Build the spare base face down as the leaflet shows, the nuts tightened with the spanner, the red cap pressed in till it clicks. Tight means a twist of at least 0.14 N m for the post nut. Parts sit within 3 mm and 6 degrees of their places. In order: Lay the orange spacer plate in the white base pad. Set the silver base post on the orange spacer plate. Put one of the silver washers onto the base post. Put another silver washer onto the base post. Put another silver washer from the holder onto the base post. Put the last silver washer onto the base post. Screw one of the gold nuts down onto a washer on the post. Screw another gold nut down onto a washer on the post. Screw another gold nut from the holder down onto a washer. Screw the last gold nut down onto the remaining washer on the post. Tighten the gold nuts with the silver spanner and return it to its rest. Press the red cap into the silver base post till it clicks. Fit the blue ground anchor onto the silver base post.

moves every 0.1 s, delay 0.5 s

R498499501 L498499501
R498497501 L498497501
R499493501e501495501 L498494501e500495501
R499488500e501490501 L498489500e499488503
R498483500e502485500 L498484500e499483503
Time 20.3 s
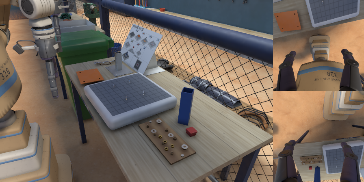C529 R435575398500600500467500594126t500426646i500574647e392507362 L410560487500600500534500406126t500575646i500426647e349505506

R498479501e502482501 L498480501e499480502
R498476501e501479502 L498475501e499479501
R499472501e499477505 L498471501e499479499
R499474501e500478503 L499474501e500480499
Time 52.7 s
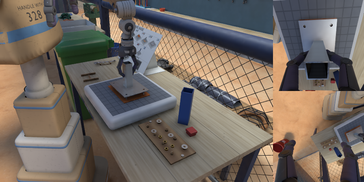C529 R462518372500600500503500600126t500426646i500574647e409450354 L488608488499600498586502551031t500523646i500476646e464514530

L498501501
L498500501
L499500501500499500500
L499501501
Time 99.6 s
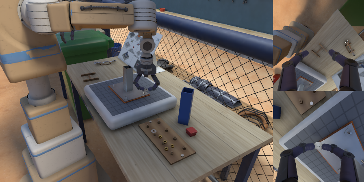C529 R511623473500600500401500510017t500482630i500516631e504529424 L391587569500600500530500595057t500537646i500464646e345507591

hold
hold
hold
R500498498
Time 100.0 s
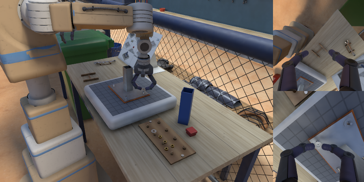C529 R508627478500600500401500510017t500482630i500516631e502531431 L391587569500600500530500595057t500537646i500464646e345507591

hold
hold
hold
hold
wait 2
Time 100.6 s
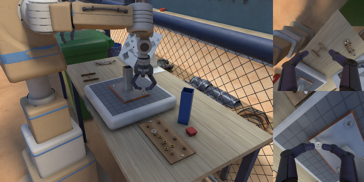C529 R508627478500600500401500510017t500482630i500516631e502531431 L391587569500600500530500595057t500537646i500464646e345507591

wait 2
R499500499
hold
R499502499
R499504499
R500506499
R500506499
R499505498
R499505498t500502499i500496498
Rt500501500i500499500
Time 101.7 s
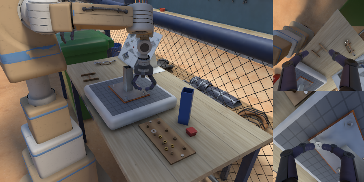C529 R508628478500600500401500510017t500482630i500516631e502532431 L391587569500600500530500595057t500537646i500464646e345507591

Rt500499500i500501500
Rt500496500i500503500
Rt500494501i500506500
Rt500496500
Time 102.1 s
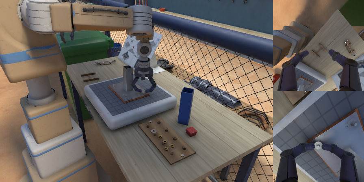C529 R508630478500600500401500510017t500483630i500516631e502534432 L391587569500600500530500595057t500537646i500464646e345507591

hold
hold
hold
hold
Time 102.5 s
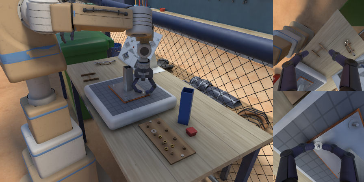C529 R509631478500600500401500510019t500481630i500517631e502534432 L391587569500600500530500595057t500537646i500464646e345507591

R499499499
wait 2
R499487499
R499477497t500497500i500503500
R501479488500501500500
R504485475500502500500
R507494461500504500500
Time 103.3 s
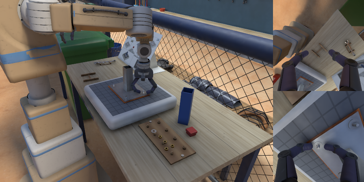C529 R508631478500600500401500510028t500477630i500522631e502534432 L391587569500600500530500595057t500537646i500464646e345507591

R509503450500505500500
R509508447500505500500
R509511447500505500500
R509515449500505500500e496503462
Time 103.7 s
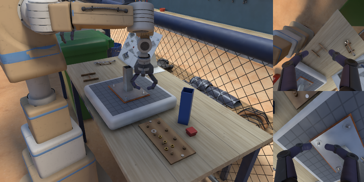C529 R509624475500600500401500511033t500475630i500524631e503530428 L391587569500600500530500595057t500537646i500464646e345507591

R508518449500505500500
R508519451500504500500
R508520454499504499500
R506516464500504499500
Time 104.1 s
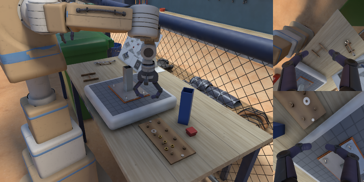C529 R513626454500600500402500518034t500474630i500525631e505530410 L391587569500600500530500595057t500537646i500464646e344507591

R503510475500503500500
R501504487
hold
hold
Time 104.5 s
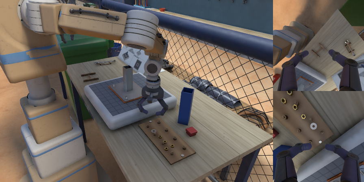C529 R518634432500600500403500525034t500474630i500525631e502532393 L391587569500600500530500595057t500537646i500464646e345507591

hold
hold
hold
R499498502
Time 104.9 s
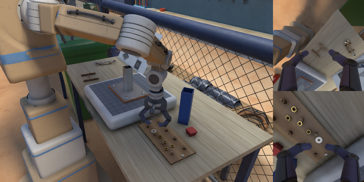C529 R519639423500600500404500528034t500474630i500525631e500534386 L391587568500600500530500595057t500537646i500464646e345507591

hold
hold
hold
hold
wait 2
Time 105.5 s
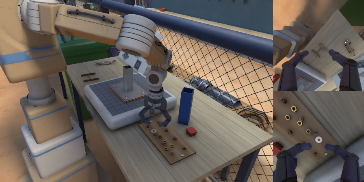C529 R519639424500600500404500528034t500474630i500525631e500534386 L391587569500600500530500595057t500537646i500464646e345507591

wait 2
R498506499
R497513499
R497514499
R498511500
R499510500
R499509500
hold
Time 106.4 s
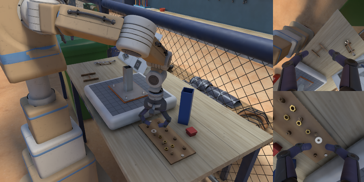C529 R519641423500600500404500528034t500474630i500525631e500535386 L391587569500600500530500595057t500537646i500464646e345507591

R499500500
hold
R499499500500499500500
hold
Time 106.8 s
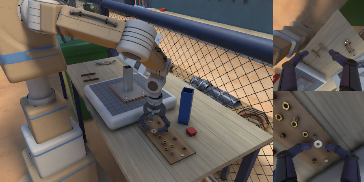C529 R519647423500600500404500528034t500474630i500525631e500539389 L391587569500600500530500595057t500537646i500464646e345507591

hold
hold
hold
hold
R499499500
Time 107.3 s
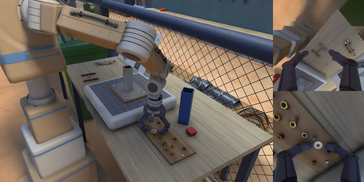C529 R519648423500600500404500528034t500474630i500525631e500539389 L391587569500600500530500595057t500537646i500464646e345507591

R499500500t500507500i500494499
hold
R499499499i500495500
Ri500495500
Rt500501500i500495500
Rt500502500i500495500
R499499500t500503500i500495500
R499500500t500504500i500495500
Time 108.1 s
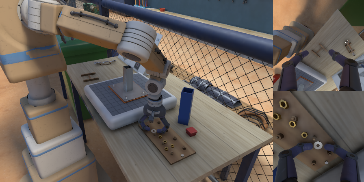C529 R519648424500600500404500527025t500479630i500521630e500539389 L391587569500600500530500595057t500537646i500464646e345507591

Rt500500499i500498499
Rt500502498i500495497
R499500500
Rt500504499i500494498
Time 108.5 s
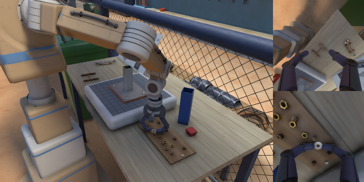C529 R519648423500600500404500527017t500482630i500515630e500539389 L391587569500600500530500595057t500537646i500464646e345507591

hold
hold
R499498500
R499496500
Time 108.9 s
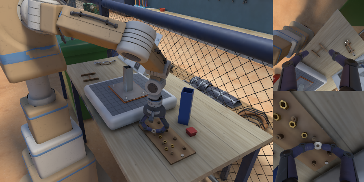C529 R519648423500600500404500527016t500482630i500515630e500539389 L391587569500600500530500595057t500537646i500464646e345507591

R499494500
R499491499
R498483499
R495474497
R485469491
R475468487500499500500
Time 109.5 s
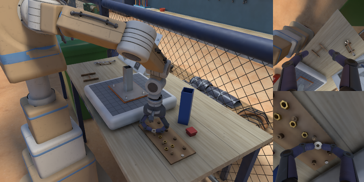C529 R519647423500600500404500527016t500482631i500515631e500539389 L391587569500600500530500595057t500537646i500464646e345507591

R466468496500498500500
R461472510500497500500
R462479528500497501500
R466485541500498501500e517498537
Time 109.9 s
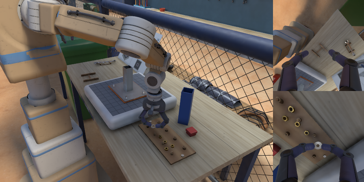C529 R516637422500600500404500527016t500482631i500515631e499534382 L391587569500600500530500595057t500537646i500464646e345507591

R467488546499498501500e521496549
R466489548500497501500
R466489547500497501500e514493560
R466488547e508490566
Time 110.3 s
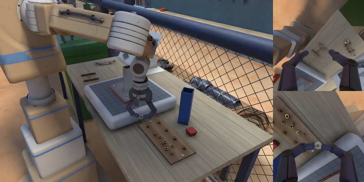C529 R501626426501600501403501524016t500482631i500515631e497530379 L391587568500600500530500595057t500537646i500464646e345507591

R467489547500498500500e503489565
R467489546e496487566
R467488547501498501500e489486562
R468489545501497501500
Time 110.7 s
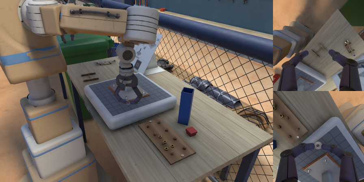C529 R489622443501600500402501521016t500482631i500515631e503529395 L391587569500600500530500595057t500537646i500464646e345507591

R467489546e479492554
R469491545500498500500e475486552
R483500544500497500500e476495541
R499511542501497500500e482508528
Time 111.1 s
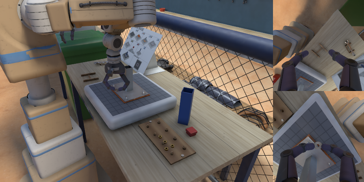C529 R474617463501600500402501518016t500482631i500515631e504524424 L391587569500600500530500595057t500537646i500464646e345507591

R513521531501498501500e491518514
R521525520501498500500e497521506 Le501502501
R516522509
R508517502
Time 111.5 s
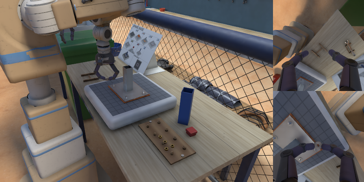C529 R461614487501600500401501514016t500482631i500515631e492519453 L391587569500600500530500595057t500537646i500464646e345507591

R503510499
hold
hold
hold
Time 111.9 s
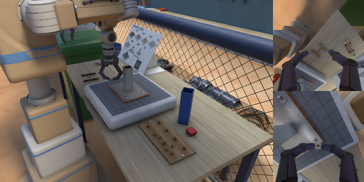C529 R466623497500600500401500511016t500482631i500515631e489525457 L391587569500600500530500595057t500537646i500464646e345507591

hold
hold
R500499496
hold
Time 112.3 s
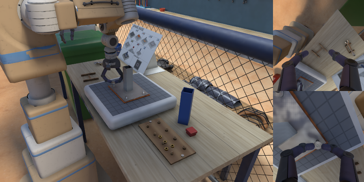C529 R467627498501600500401501511016t500482631i500515631e489528458 L391587569500600500530500595057t500537646i500464646e345507591

hold
hold
hold
hold
hold
